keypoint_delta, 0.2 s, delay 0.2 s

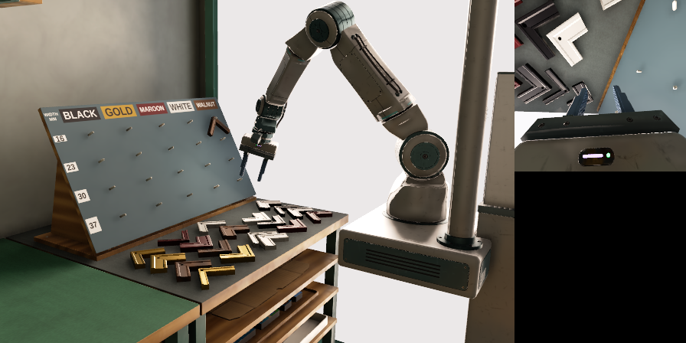R -15 321 1516, -25 96 16, -95 -27 14, 48. Camera 449, 0 20 98, 100 -1 0

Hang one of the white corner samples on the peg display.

R499565460559492492557528439
